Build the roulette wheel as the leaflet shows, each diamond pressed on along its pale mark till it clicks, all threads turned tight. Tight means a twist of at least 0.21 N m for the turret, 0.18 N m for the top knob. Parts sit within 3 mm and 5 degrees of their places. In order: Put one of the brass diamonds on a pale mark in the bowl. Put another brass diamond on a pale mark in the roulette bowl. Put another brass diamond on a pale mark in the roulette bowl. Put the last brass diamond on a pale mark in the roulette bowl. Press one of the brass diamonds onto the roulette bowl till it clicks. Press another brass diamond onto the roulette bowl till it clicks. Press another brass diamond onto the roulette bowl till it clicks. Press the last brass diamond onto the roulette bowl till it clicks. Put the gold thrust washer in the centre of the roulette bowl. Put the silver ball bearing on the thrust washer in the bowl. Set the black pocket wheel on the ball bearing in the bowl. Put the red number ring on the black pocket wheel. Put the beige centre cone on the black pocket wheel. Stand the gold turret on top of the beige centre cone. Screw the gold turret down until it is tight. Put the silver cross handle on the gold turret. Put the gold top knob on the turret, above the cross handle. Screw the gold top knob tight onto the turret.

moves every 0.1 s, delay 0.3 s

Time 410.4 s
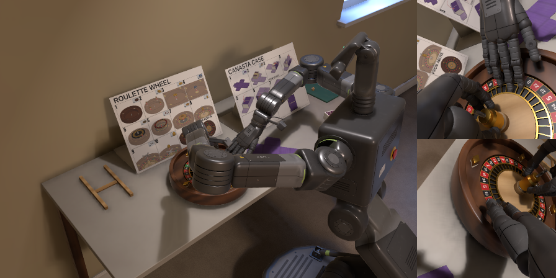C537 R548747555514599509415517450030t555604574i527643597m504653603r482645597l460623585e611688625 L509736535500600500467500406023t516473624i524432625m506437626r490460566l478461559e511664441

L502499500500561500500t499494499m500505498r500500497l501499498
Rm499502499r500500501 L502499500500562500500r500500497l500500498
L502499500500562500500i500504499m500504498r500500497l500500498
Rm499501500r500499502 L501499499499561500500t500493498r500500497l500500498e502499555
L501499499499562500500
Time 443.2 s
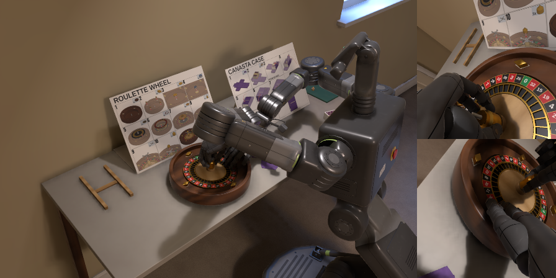C537 R548749555511599508415513449030t555604574i527644597m505653602r483645598l460623585e612690625 L510738536492600495599508509015t520470624i522439625m500442624r490458557l478459551e511654478

Ri500499502 Lt492466484i498516494m498518491r499499499
Rr499499501
Ri500499501m498498503 L501497501500506499500e501495495
Ri499496504 L501497500500514499500
Ri499495505 L502497500499520498500
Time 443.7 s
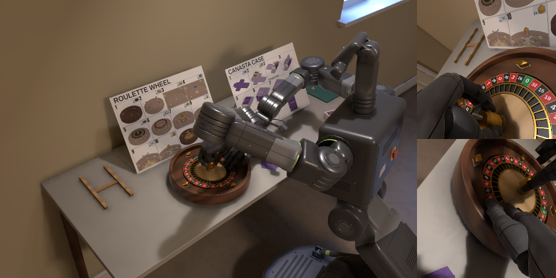C537 R548749555511599508415514449030t555604574i527644597m505653602r483645597l460623585e612690625 L509738536492600494599509510017t519471624i523440624m508439625r490457556l478458551e511654478

Ri499500499m498499501 L502497500499522498500t493466484i498514494
Ri499501498m498499501 L502497500499517498500
Ri499501497 L502497500500510499500
Ri499501497m497499501
Ri499501497r499500501
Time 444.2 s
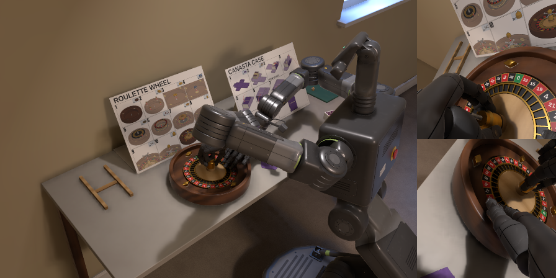C537 R548749555511599507415513448028t555604574i527642599m505653603r482644598l460623585e612690625 L510738536492600495599507485017t518472624i524440624m507439625r489457556l478458551e511652473

R501505502502501496500i499501497m497499500 Lt491465484
Ri499501497r499500501 L501497500500503499500
Ri499501496r500497503 L502497500499510499500e496509485
Ri499502495m497498502r500496504 L502497500499517498500
Rm496497503r499499500 L502497499498522498500
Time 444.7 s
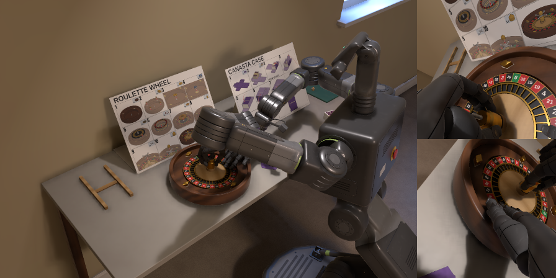C537 R548749555511599507416513448029t555604574i527643598m505653602r482646597l460623585e612690625 L510738536492600495598507480017t518471624i524440624m507439625r489457556l478458551e511653471

Ri500500499 L502497499499521498500e498509472
Ri500500501m495497503 L502497500499514499500
Rm495497503r497500499 Lt489466484i497514495
Ri500500502r497500499
Ri500498503m494497503r497500498 L502497500500502499500
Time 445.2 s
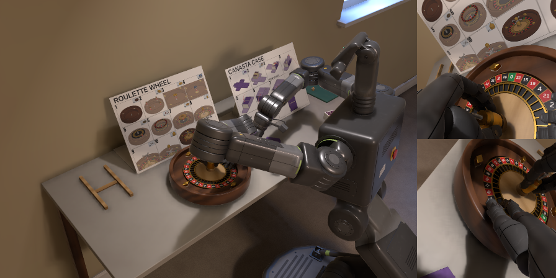C537 R548749555511599508416513448030t555604574i526644594m506652602r484645598l460623585e612690625 L510738536492600495590505456017t519471624i524439625m507439625r489457556l478458551e509656462

Ri500499502m493497503r497500498
Rr497500498 Lt492467485
Rr497499498 Lt494484495i499507498m499509497
Ri501499501m493498503r498500497 Lt499500500i500499500m500500501
Rm493498503 Lt499501500m500499500
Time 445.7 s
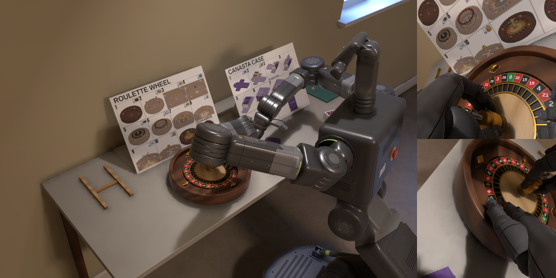C537 R548749555511599508416513447029t555604574i526644596m506652602r483645598l460623585e612690625 L510738536492600495588505453017t519471624i524439625m507439625r489457556l478458551e509657460

Rm493497504r500500498 Lt499501500i500499500m501498500
Rm493498503r501501500 Lt499502500i500499500m500499499
Rr502500502 Lt500503500i500498500m500498499
Rm494499501r501501501 Lt498507500i500491500m500491499r500501502l500501501
Rm495498502r501499502 Lt497509500i500488500m500486498r500502506l501502505
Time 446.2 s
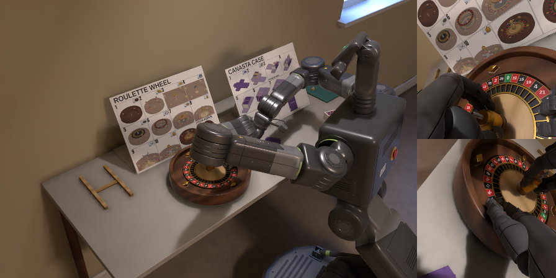C537 R548749555511599507416513448030t555604574i526644596m504654602r481645594l460623585e612690625 L510737536492600495588505452023t519474624i524436625m507435627r489457556l478458551e509657459

Ri501499502m496498502 Lt497506500i500491500m500490499r500501504l501501504
Rm497498502 Lm499497500r500501507l501502504
Ri501499501m498498502r500499502 Ll501502503
Ri501496504 Lt499500500r500501504l501501503
Ri501495505m498498502 Lm500501500
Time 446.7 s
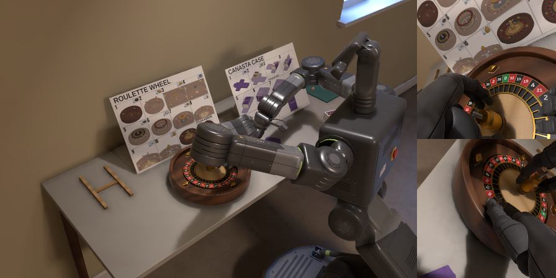C537 R548749555511599507415513448030t555604574i527644596m502654602r482645596l460623585e612691626 L510737536492600495588505452044t516482624i524424625m507422625r490459561l478460555e509657459

Ri501500499m499499500 L500499499r500500501
R501503501i501501498 L499497499501500498500l500500501
R502500501i501501497m499500499 L498495498502500496500
R501497500i501501497m500500499r500500499 L497494498503500495500
R502495500i501501496m500500498 L498494498503500495500
R502491500 L499488499
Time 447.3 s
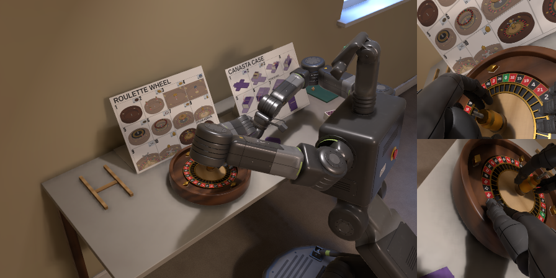C537 R548749555511599507415513449028t555604574i527642599m503652604r482645598l460623585e612690626 L510737536493600496588504452044t515483624i524424625m506424625r490460566l479461559e509657458

R502488500i500501496m500500497 L501480500
R501483500i499500500m501499499 L500472498501499500500
R502478501i499499503m501501500 L498468494501498500500
R504475503500503500500m501501501 L492471485503494500500
R507475508499508500500i500500501 L486478475505488500500
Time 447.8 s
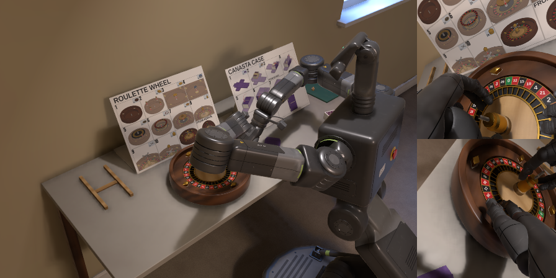C537 R548746555514599509415516449029t555604574i528643596m503652602r482645597l460623585e611688625 L509733536499600499588500452044t515483624i524424625m506424625r490460566l479462559e510656453

R514476517497513500500i500501499 L480486464506484500500e510508459
R520474526497517500500 L474491456507483500500e514515451
R524474531496520500500 L471495452507483500500e516527447
R525475531496521501500 L470498450507482500500e517538448
R523478530496521501500 L470499451507482501500e520537453
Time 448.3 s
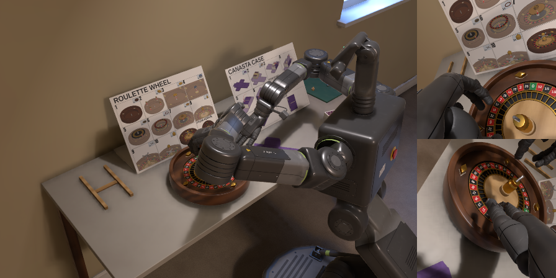C537 R551735558515599506411516457029t555604574i527643598m504653602r482645597l460623585e615682627 L504721527499600506594503465044t515483624i524424625m506424625r490460566l479462559e514655439

R523480530497521500500 L470499450507481501500e523532459
R524484530497521500500 L471500451507481501500
R525485531497520501500 L471499451508481501500
R526488532497520502500 L472499452508481501500
R527489533498520503500 L472499451508481501500
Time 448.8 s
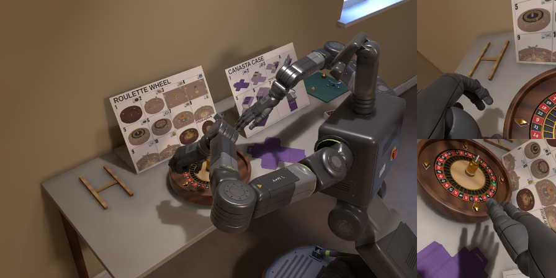C537 R561724572514599494402513489029t555604574i527643597m504653602r482645597l460623585e634678635 L489720504496598517600505494044t515483624i524424625m506424625r490460566l479462559e524671415

R528490534499520503500 L472499452507481500500
R529492536499520504500 L471499452507481500500
R530494536499521504500 L472499455507482501500e518517488
R530496536499521504500 L474499457507482501500e515517491
R529497535499521503500 L479499464506485501500
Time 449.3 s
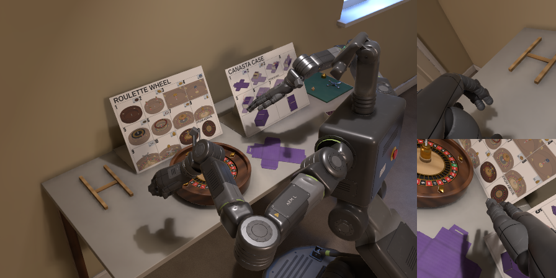C537 R573718588506599487403509522029t555604574i527643597m504653602r482645597l460623585e657677637 L474720480488595528596504527044t515483624i524424625m506424625r490460566l479462559e537684401

R528497535498520503500 L484499473504489500500
R528498535498520503500 L491500485502494500500
R528497535499520504500 L496499494
R528497534499520504500
R528497534499520504500
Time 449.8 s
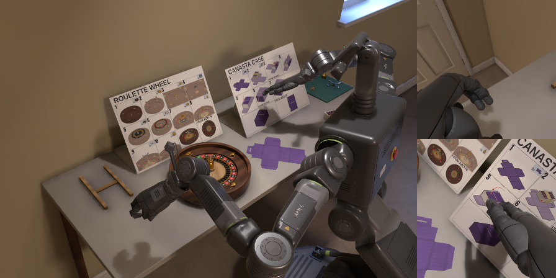C537 R587716605494599484416504554029t555604574i527643597m504653602r482645597l460623585e682679632 L463720461479592534586501552044t515483624i524424625m506424625r490460566l479462559e543690397

R528498534499521504500
R528497535499521504500
R528497534499521503500e525505482
R527497534499520503500e521507483
R527498534499520504500
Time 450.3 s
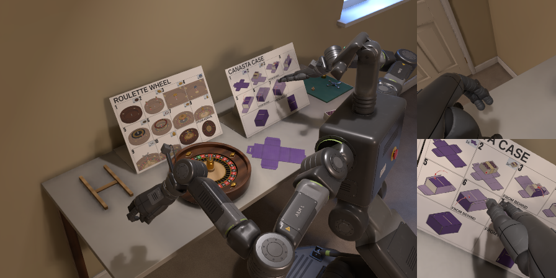C537 R600715621482597486439500579029t555604574i527643597m504653602r482645597l460623585e701681622 L462720459478592534585500553044t515483624i524424625m506424625r490460566l479462559e543691397

R528497535498520504500
R531498538498521504500
R533498541499521503500
R532500540499521503500
R529502538499521504500
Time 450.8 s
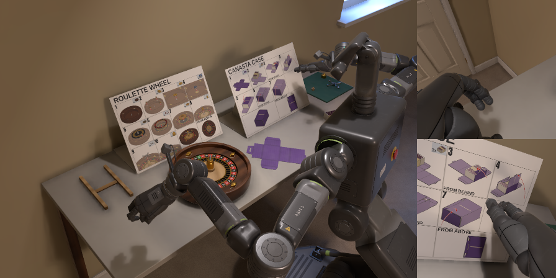C537 R613714638472595491470500595029t555604574i527643597m504653602r482645597l460623585e712684613 L462719459478592534585500553044t515483624i524424625m506424625r490460566l479462559e543691397

R525504532499520504500e506504493
R521506526500520503500
R517509522501520503500
R516513520502519503500
R512511515502514502500
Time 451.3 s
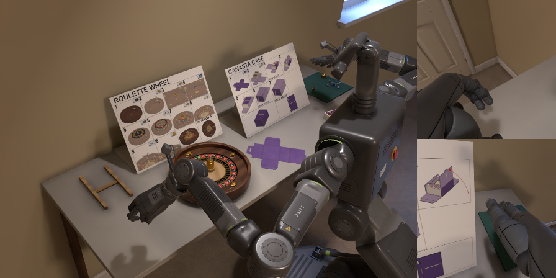C537 R627714657464593500504501600029t555604574i527643597m504653602r482645597l460623585e717684607 L462719459478592534585500553044t515483624i524424625m506424625r490460566l479462559e543691397

R506506508
hold
hold
hold
hold
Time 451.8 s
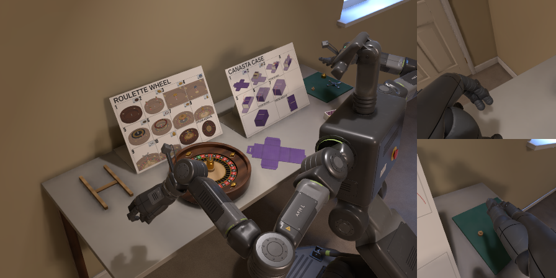C537 R634718666461591512530500595029t555604574i527643597m504653602r482645597l460623585e718684606 L462719459478592534585500553044t515483624i524424625m506424625r490460566l479462559e543690397

L499500501
R498501501 L499500502
hold
hold
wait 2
Rt511493504i498496505m500493507r500499502
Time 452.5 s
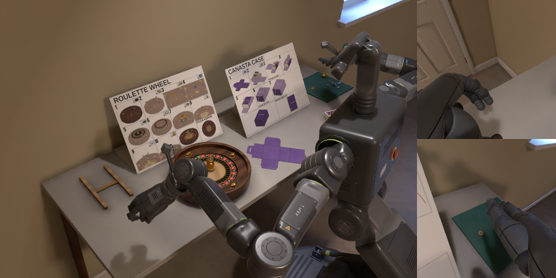C537 R634719666462592512530500596029t555604574i527643597m504653602r482645597l460623585e718684606 L461720460478592534585500553044t515483624i524424625m506424625r490460566l479462559e543690397

Rt523468520i494485515m499456524r501481515l501492507
Rt513438538i490473521m500410508r504428520l506460519
Rt478416544i491469520m502407469r507403485l515426502
Rt442416528i495478512m503443449r506427454l516430468
Rt447450512r503471452l505461459
Rt469473498m501497488r501495477l506491475
